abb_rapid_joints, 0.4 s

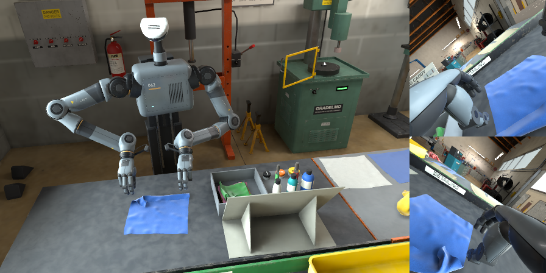R joints 14 83 -72 137 -23 -69 118, 420 -248 924, 30 -2 -96, 91 -30 29, 46, tips 17 16 123, 26 78 125, 6 79 125, -13 40 67. L joints 12 28 -62 116 -25 -65 65, 472 -23 924, 31 -9 -95, -92 22 -32, 46, tips 17 -16 123, 26 -78 124, 6 -78 125, -13 -40 67. Torso joints 738. Base. Camera 1518 -222 1782, -83 25 -50, 30 95 -4
T_ROB_R: MoveAbsJ [13.6,83.2,-71.9,136.6,-22.8,-69.2,118.2], vmax, fine, tool0;
T_ROB_R: g_MoveTo 46.4;
T_ROB_R: Set_thumb [16.6,15.5,123.3];
T_ROB_R: Set_index [26.4,78.1,124.6];
T_ROB_R: Set_middle [5.6,78.6,124.7];
T_ROB_R: Set_ring [-13.1,40.1,66.5];
T_ROB_L: MoveAbsJ [12.1,27.5,-61.7,115.6,-24.8,-64.9,64.7], vmax, fine, tool0;
T_ROB_L: g_MoveTo 46.1;
T_ROB_L: Set_thumb [17.1,-15.5,123.3];
T_ROB_L: Set_index [26.4,-78.5,124.4];
T_ROB_L: Set_middle [5.6,-77.9,124.6];
T_ROB_L: Set_ring [-13.1,-39.9,66.7];
Set_torso [738.3];
Set_base [0.0,0.0,0.0];

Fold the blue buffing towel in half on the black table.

T_ROB_R: MoveAbsJ [16.4,84.0,-71.6,137.4,-18.0,-68.9,111.4], vmax, fine, tool0;
T_ROB_R: g_MoveTo 46.1;
T_ROB_R: Set_thumb [16.7,14.9,123.5];
T_ROB_R: Set_index [26.2,78.1,124.6];
T_ROB_R: Set_ring [-13.3,40.7,67.0];
T_ROB_L: MoveAbsJ [15.9,25.8,-60.5,115.0,-18.3,-69.1,60.8], vmax, fine, tool0;
T_ROB_L: g_MoveTo 46.0;
T_ROB_L: Set_thumb [17.1,-14.9,123.5];
T_ROB_L: Set_index [26.5,-78.3,124.3];
T_ROB_L: Set_middle [5.6,-78.0,124.7];
T_ROB_L: Set_ring [-13.3,-39.9,66.8];
